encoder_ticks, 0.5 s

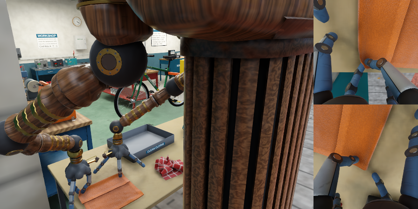R joints 20 64 -115 66 80 -58 83, 666 -59 27, -9 6 -99, 86 -50 -11, 64, tips 0 -42 179, 146 0 157, 0 42 179, -146 0 158. L joints 38 61 -114 77 63 -63 97, 661 189 27, 0 0 -100, -71 -71 0, 2, tips 0 8 178, 115 0 177, 0 -13 181, -116 0 177. Torso joints 573. Base. Camera -329 498 789, 72 -63 -29, -66 -75 -3
2278,2777,735,2802,2961,1388,2996,64,0,-42,179,146,0,157,0,42,179,-146,0,158,2482,2742,747,2928,2765,1336,3157,2,0,8,178,115,0,177,0,-13,181,-116,0,177,573,0,0,2048

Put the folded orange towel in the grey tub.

2276,2775,736,2797,2959,1390,2995,65,0,-42,179,145,0,158,0,42,178,-146,0,158,2482,2741,747,2927,2766,1336,3156,0,0,-21,157,115,0,177,0,32,143,-116,0,176,573,0,0,2048
